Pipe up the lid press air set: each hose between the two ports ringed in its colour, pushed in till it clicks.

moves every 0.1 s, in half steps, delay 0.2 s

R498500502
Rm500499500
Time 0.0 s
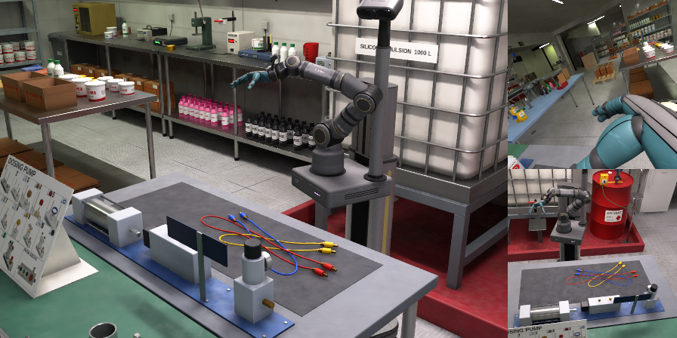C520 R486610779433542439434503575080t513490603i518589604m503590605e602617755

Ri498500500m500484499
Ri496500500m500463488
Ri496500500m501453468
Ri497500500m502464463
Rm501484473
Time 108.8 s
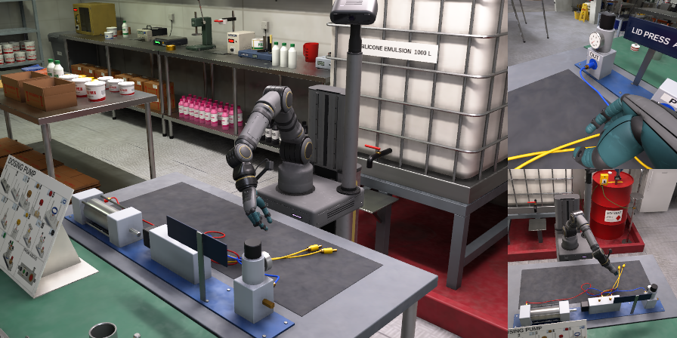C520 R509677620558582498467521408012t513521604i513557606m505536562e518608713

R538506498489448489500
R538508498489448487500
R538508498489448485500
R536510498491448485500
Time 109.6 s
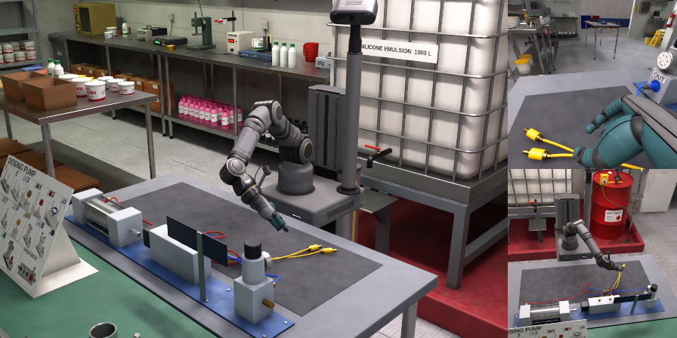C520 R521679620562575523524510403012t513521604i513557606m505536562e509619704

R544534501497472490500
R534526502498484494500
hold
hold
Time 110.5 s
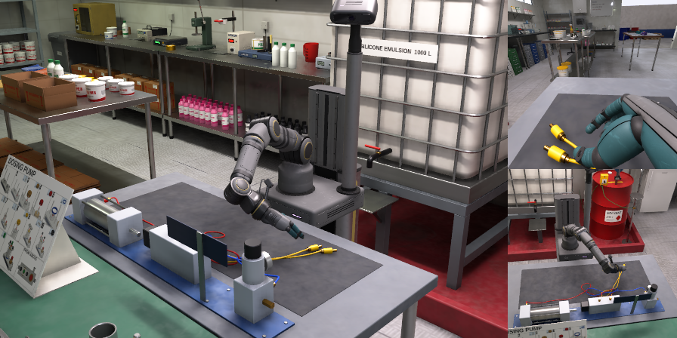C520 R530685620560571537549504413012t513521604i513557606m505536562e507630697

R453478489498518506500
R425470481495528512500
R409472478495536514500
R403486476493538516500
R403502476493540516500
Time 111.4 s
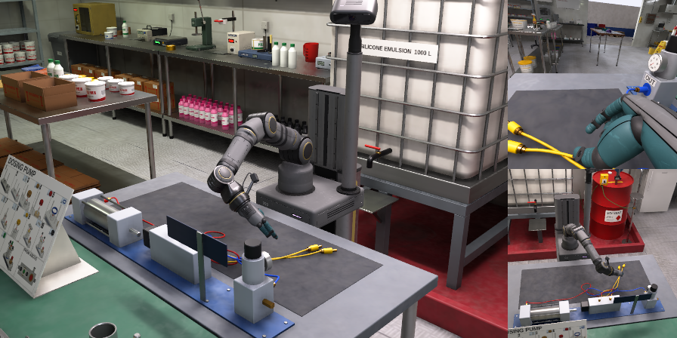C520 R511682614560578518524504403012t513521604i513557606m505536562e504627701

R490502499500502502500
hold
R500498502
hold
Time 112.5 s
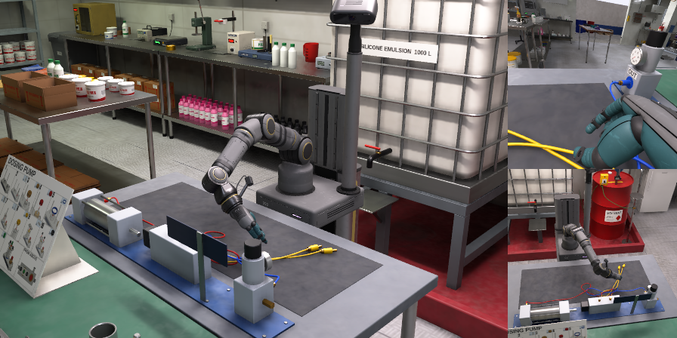C520 R505684613558580513517504402012t513521604i513557606m505536562e503627701

R518526505500496492500e502510492
R530544508503494486500
R536552508503492482500t500501501i500499500
R537558510503490480500t500502500i500496499
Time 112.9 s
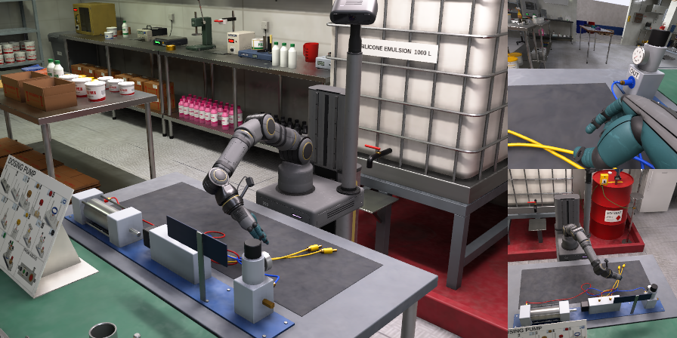C520 R506686613559579514518504402012t513521604i513557606m505536562e503628700

R536556508503490480500t500501500i500498499
R528548508t500502499i500497499
R518540505t500506499i500495499m500500499
R510530503t500501500i500501500m500500501
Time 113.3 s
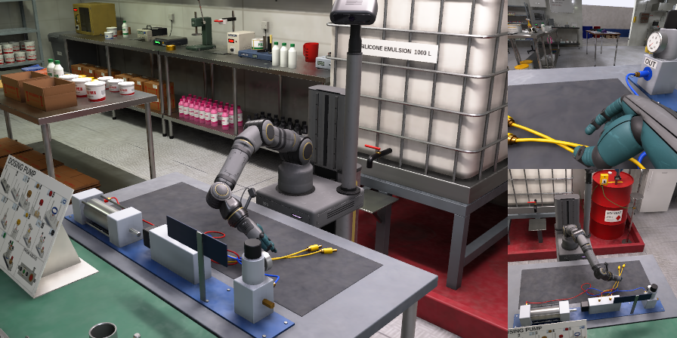C520 R512694614566573518523503403010t513523604i513554605m505536562e502633698

R504524502t500504500i500498500m500500499
R500516500t499498501i499502501m500500501
R500510502t500501500i500499500
Rt500498501i500502501
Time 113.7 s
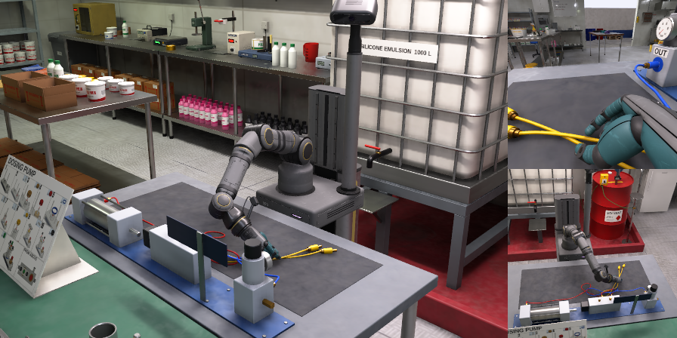C520 R515699615568571519524503403006t513526604i513553605m505536562e502636697

hold
Rt500498500i499502500
Rt500506500i500496500
hold
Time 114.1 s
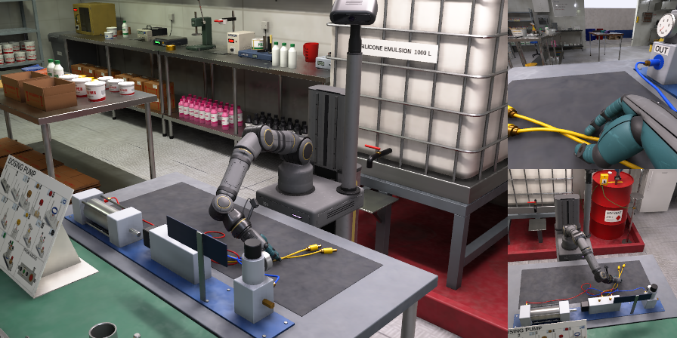C520 R515701615568571519524503403007t513525605i513553605m505536562e501636697

hold
Rt499505500i500495500
Rt499505500i500495500
Rt499505500i500495500
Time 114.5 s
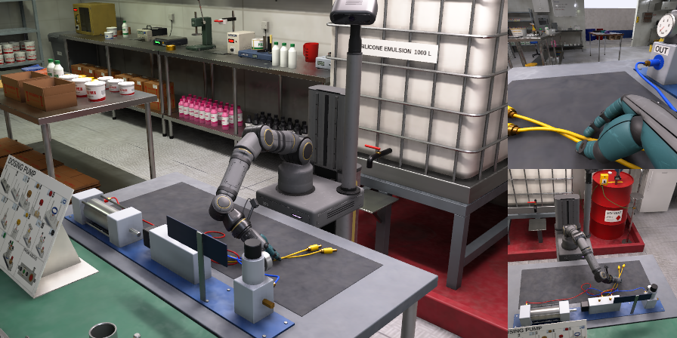C520 R515701615568571519524503403001t513530605i514550605m505536562e501636697

Rt500506500i501494500
Rt499507499i501493499
Rt499508498i501493498
Rt499507498i500495498
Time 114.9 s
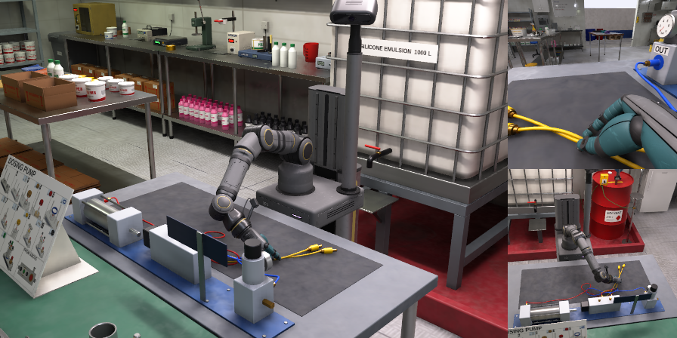C520 R515700615568571519524503403000t513533606i513547606m505536562e501636697

Rt500511497i502490497m500500499
Rt500514496i502489496m500500497
hold
Ri502487496m500500497
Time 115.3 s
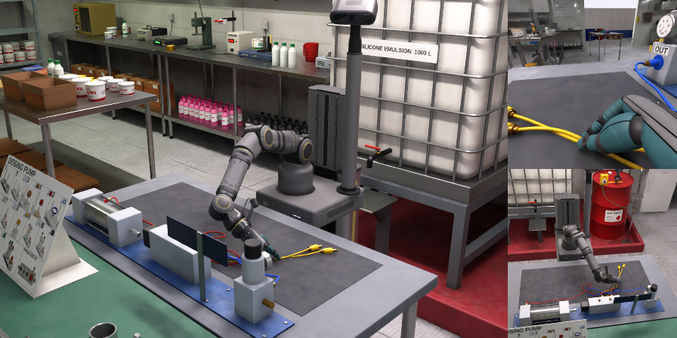C520 R515700615568571519524503403000t513534606i514545606m505536562e501636697

Rt500514495m500500497
R500502500
Rm500500497
hold
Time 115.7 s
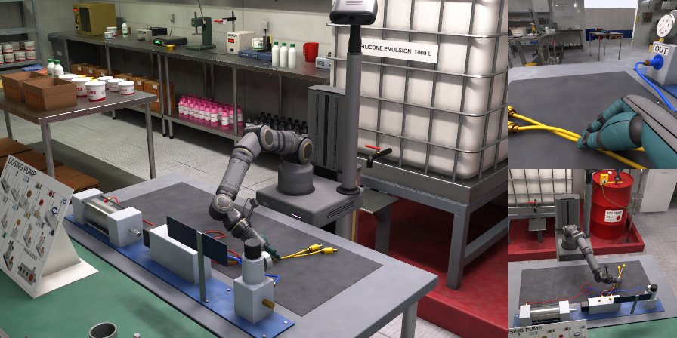C520 R515701615568571519524503403000t515535606i515546606m505536558e501636697

Rm500500497
Rt499512496i500489496m500500499
Rt498502499i499498499m500500503
Rt498491499i498508499m500500505
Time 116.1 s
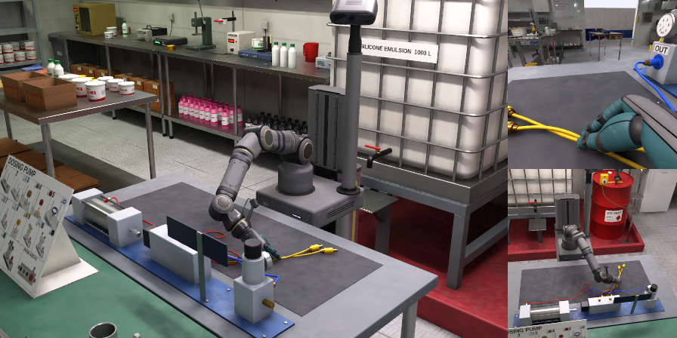C520 R515701615568571519524503403000t515535606i516545606m505536555e501636697

Rt498488499i498511499m500500506
Rt498487498i498512499m500500505
Rt498488498i498511499m500500502
Rt499491498i499509499m500500501
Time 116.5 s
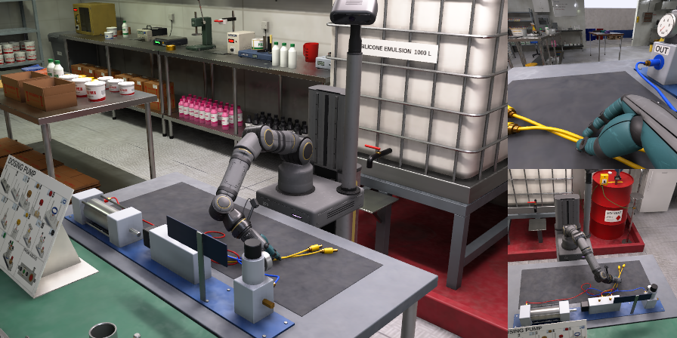C520 R515701615568571519524503403001t514530605i514550605m505536559e501636697

Rt500497500i499507500
R496490500500496500500t500502501
R492470496502490500500
R483454491502486498500i499501501
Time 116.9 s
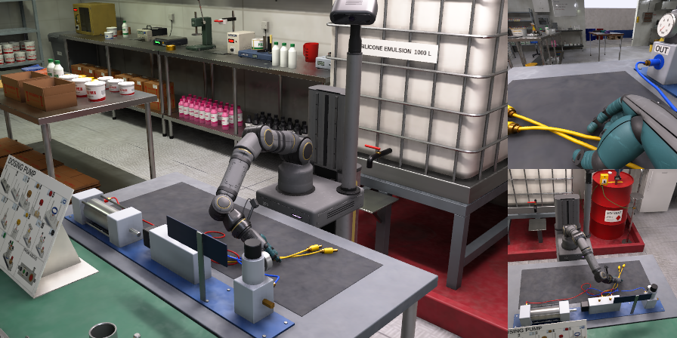C520 R515701615568571519524503403017t512518603i513559604m505536562e501636697

R473444484500482498500i500497501
R471452486500484498500i500495501
hold
R488484497
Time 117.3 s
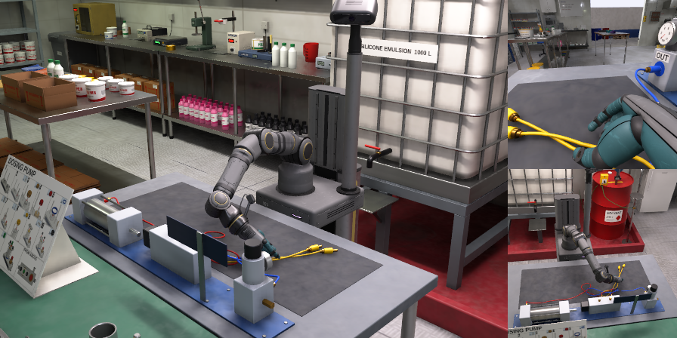C520 R513695614567570524530504405015t513521604i512561605m505536562e502640695

hold
hold
hold
hold
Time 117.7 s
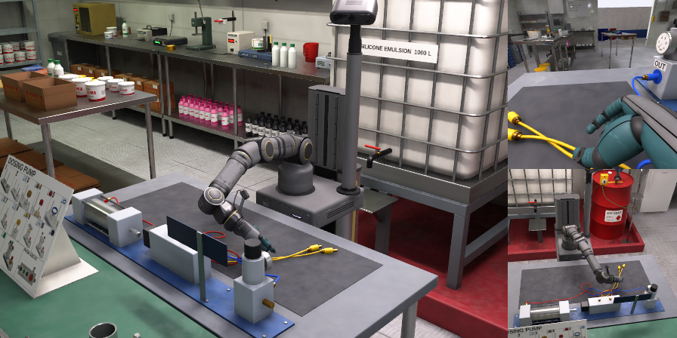C520 R510692612566570527535504406013t513521604i512557606m505536562e502645693

R512506507500504500500
R525516514500508502500t500502500i500499500
R539524518500512502500t500504499i501494499
R545530523500512502500t500501500i500497500
R537532518500510502500t500501500i500497499
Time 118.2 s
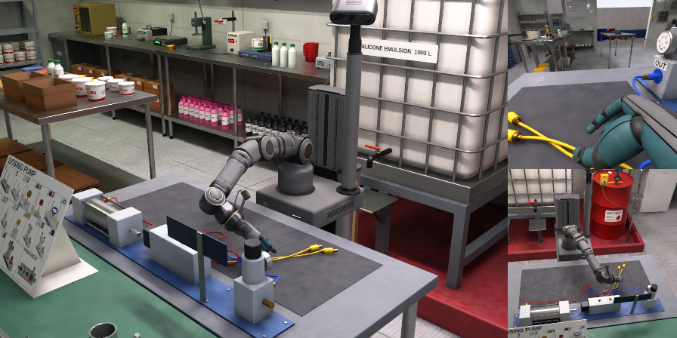C520 R512693613566570526533503406012t513521604i512557606m505536562e502642694

R525532514t501505499i501494498m500500499
R513528509t500499500i500499500m500501501
R506522504t500503499i500497499m500501500
R502516502t499499501i499504501m500500501
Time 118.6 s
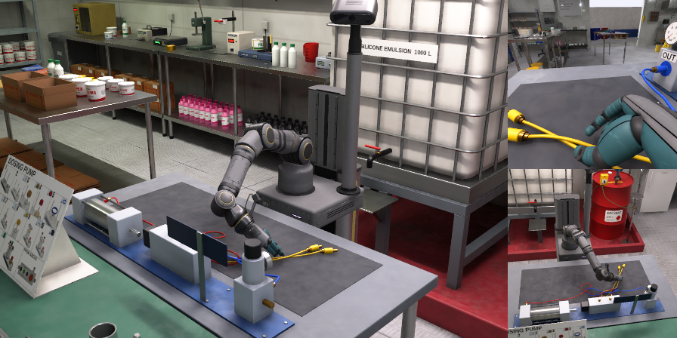C520 R518697615567571522528504404007t513524604i513552605m505536562e503634697

hold
R498504500t500499501
hold
Rt500503500i500499501
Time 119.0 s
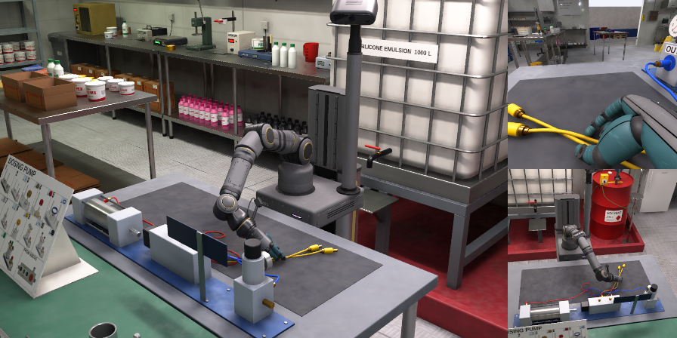C520 R519701616567571522528504404007t512525604i513553605m505536562e502635697

Rt500506500i500497501
Ri500496501
R500502502t500505500i501494500
Rt500505500i501493500
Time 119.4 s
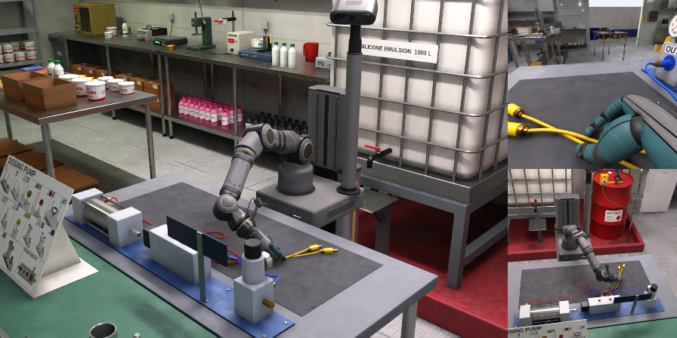C520 R518700616567571522528504404004t513527605i513552606m505536563e502635697

Rt500505500i501492499
Rt500505500i501493499
Rt500507500i501492498
Rt499508499i500496499
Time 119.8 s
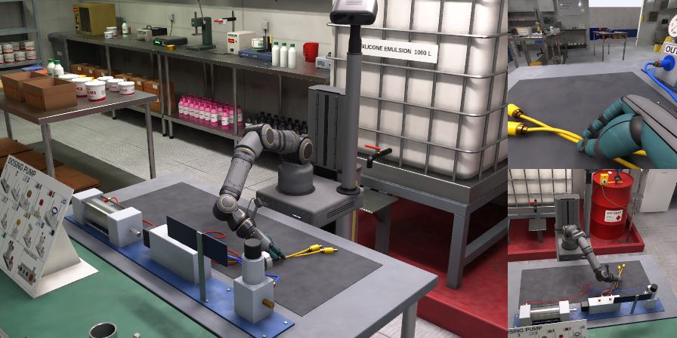C520 R518700616567571522528504404000t513532605i514547606m505536563e502635697

Rt500507497i501491497
Rt500513496i502486495m500500498
Rt500514496m500500497
hold
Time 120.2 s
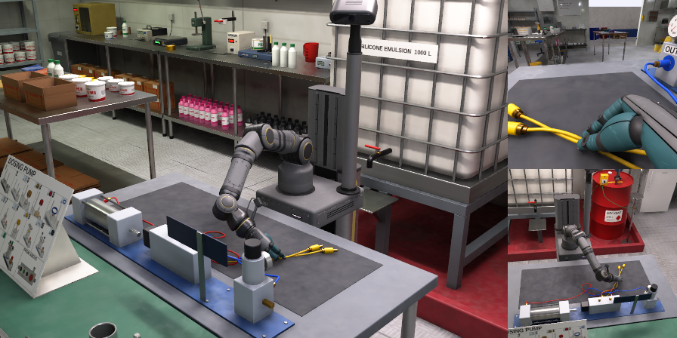C520 R518700616567571522528504404000t513533606i514546606m505536563e502635697

Rm500500497
Rm500500497
hold
Rm500500497
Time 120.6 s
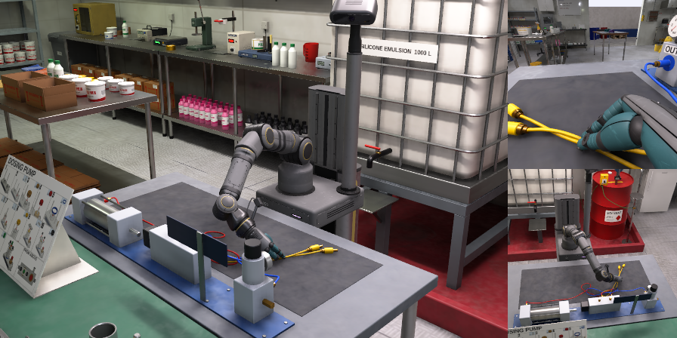C520 R518700616567571522528504404000t513534606i514544606m505536559e502635697

hold
Rm500500497
hold
Rt500507497i501493497m500500501
Rt500496499i500504500m500500505
Rt500489498i499511499
Rt499488498i499513499m500500505
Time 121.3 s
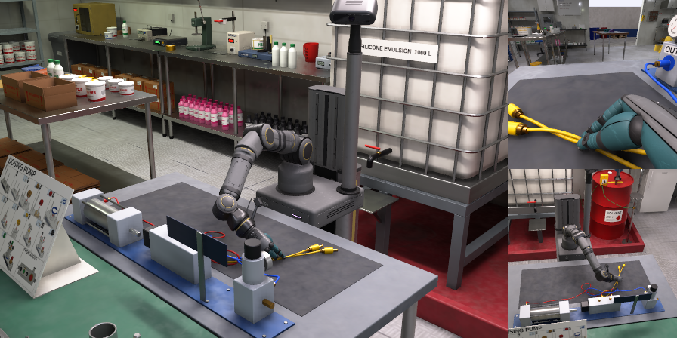C520 R518700616567571522528504404000t513534606i514545606m506536554e502635697

Rt499488498i499513499m500500502
Rt499491499i499511500m500500502
Rt500497500m500500502
R498498500t500501501i499506501
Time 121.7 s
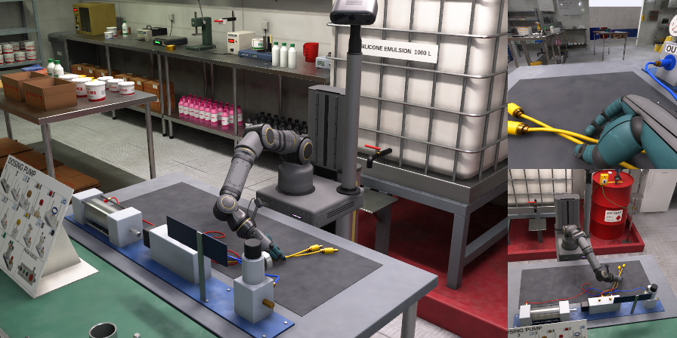C520 R519701616567571522528504404010t513523604i513554604m506536560e502635697

R498488500i499504501
R494476500
R484464497500500498500i499500500
R472456492i500496500
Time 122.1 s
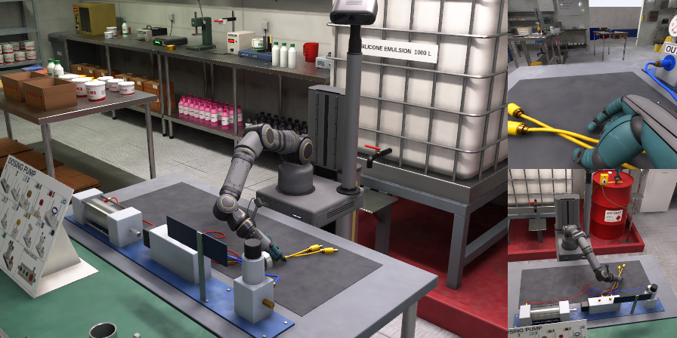C520 R518700616567571522528504404015t513521604i513561605m506536562e502635697

R466458492i500495500
R468466492
R478476495
hold
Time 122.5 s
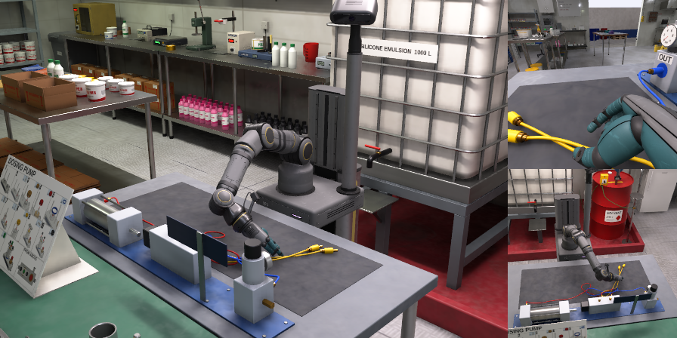C520 R515695615567571522528504404014t513521604i512559605m506536562e502635697

R494494500
hold
hold
hold
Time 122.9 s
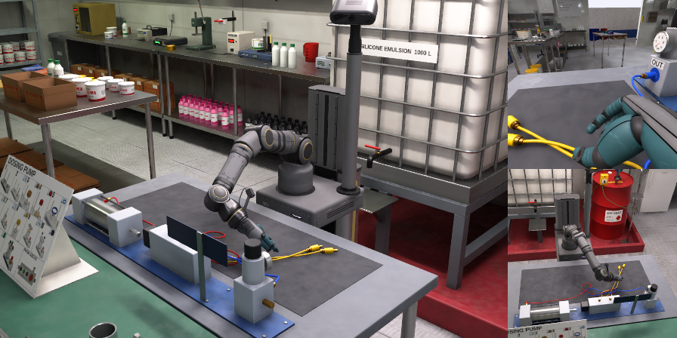C520 R513692614567570522528504404013t513521604i512557605m506536562e502636697

hold
R520490507498494500500
R543480513498486500500
R567470520498476500500
R579466525500470500500
R573470525500472500500
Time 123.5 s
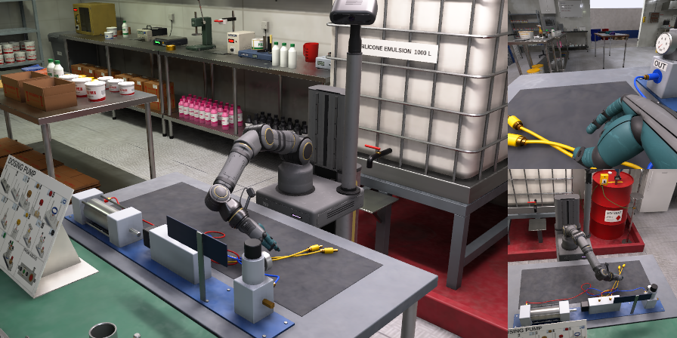C520 R515691614567570523530503405013t513521604i512557605m506536562e502635697

R559474522500476500500
R539482514
hold
hold
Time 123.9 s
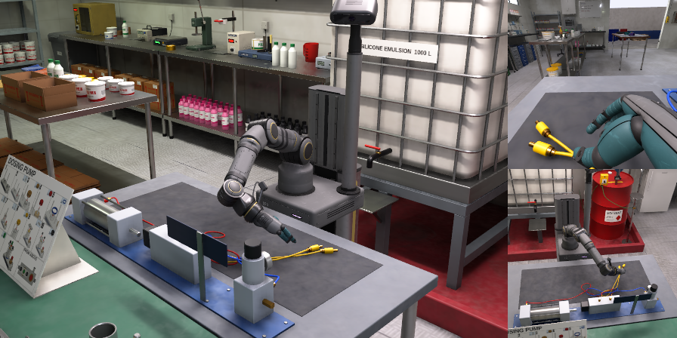C520 R526687618563571532543503410013t513521604i512557605m506536562e506631697

hold
hold
hold
R513508511t500502500i501498500
R529520520t500506499i501494499m500500498
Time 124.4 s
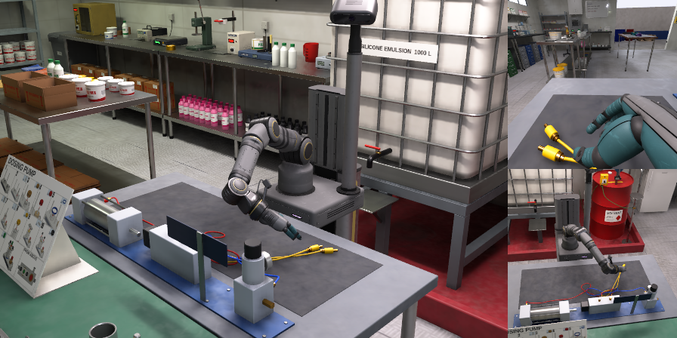C520 R529685619562571535546503411013t513521604i512557605m506536562e507630697

R548532531t500502500i500498500m499500500
R560540538t500499500i500501500
R562544540502500500500m500500501
R558548540
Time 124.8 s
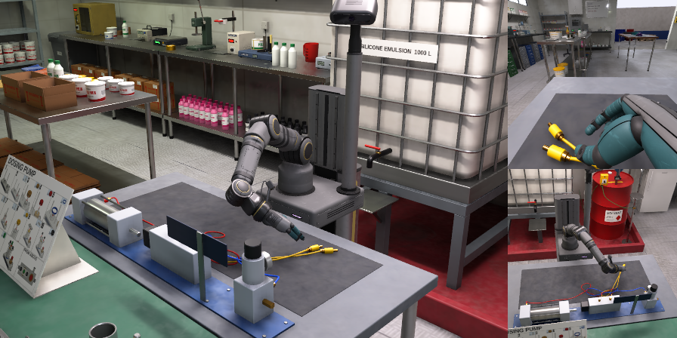C520 R532688621562571535546503411007t513525604i513554605m505536561e507628698

R544546531e512488503
R531542522
R515534511
R506526506
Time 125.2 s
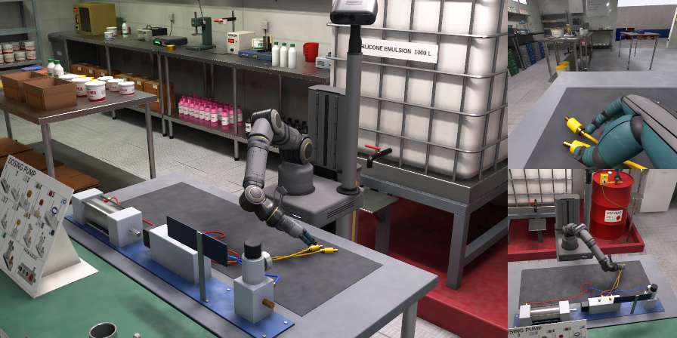C520 R541695627562570535546504411011t513522604i513556605m505536562e509624700

R500518502
R498510500
R492504496
R486500493
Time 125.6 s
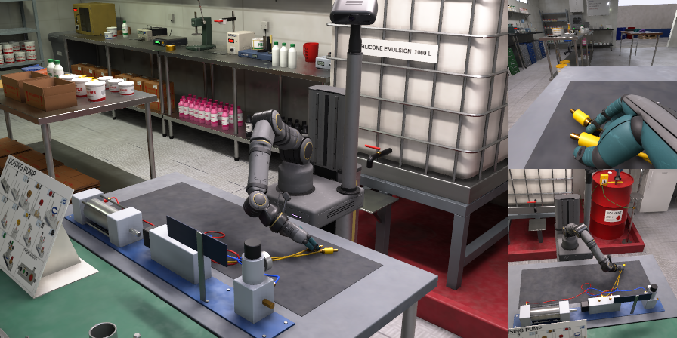C520 R543700628562570535546504411011t513522604i513556605m505536562e509625699

R481500489
R479500489
R481500489
R484500493
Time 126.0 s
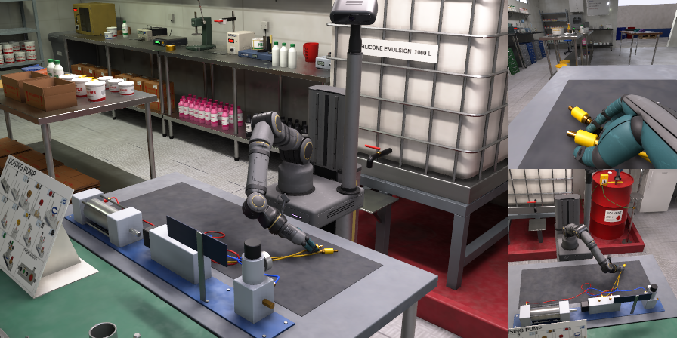C520 R542700627562570535546504411011t513522604i513556605m505536562e509626698

hold
Ri499500501
hold
R498500500t500501500
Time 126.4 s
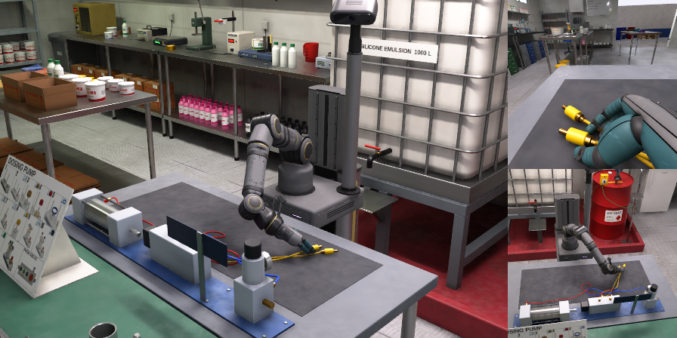C520 R540701626562570535546504411011t513522604i513556605m505536562e508628697

Ri499500500
Rt500503500i500496500
Rt500505500i500494500
Ri500493500
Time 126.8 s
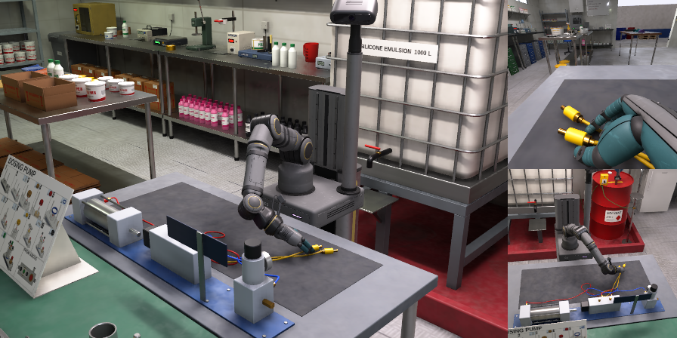C520 R539700626562570535546503411010t513523604i513555606m505536562e508628697

Rt500504500i500492499
Rt500504499
Rt501508497i502490496m500500498
Rt501509497i502490496m500500497
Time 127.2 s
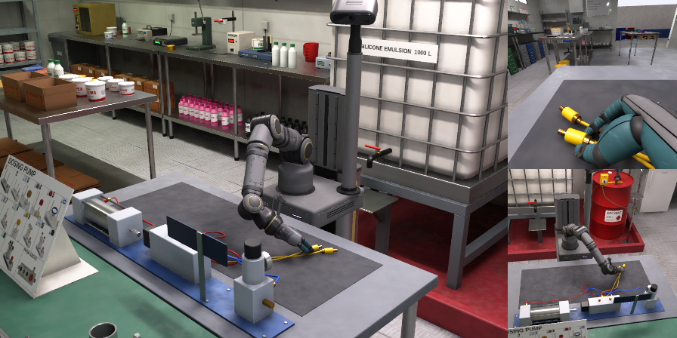C520 R539700625562570535546503411006t513525605i513552607m505536562e508628697

Rt501511497i502489496
Rt501509498i501491497m500500497
Rt501510498i501490497m500500497
hold
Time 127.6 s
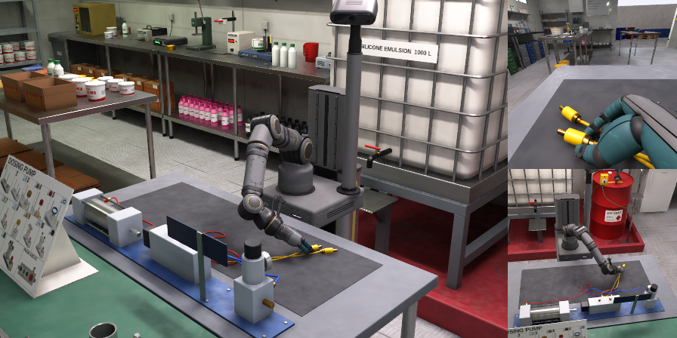C520 R539701625562570535546504411005t513525604i514550606m505536560e508628697

Rm500500497
hold
Rt501508498i501492498
Rt500503499i500497499m500500501
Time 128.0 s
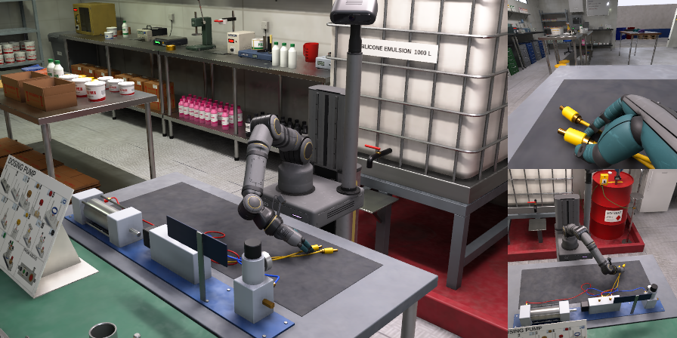C520 R539700625562570535546504411005t513525605i513550606m506537556e508628697

Rt500499500i500501500
Rt500499500i500502500
Rt500499500i500503500
Rt500498500i499503500
Rt500496500i499507500m500500501
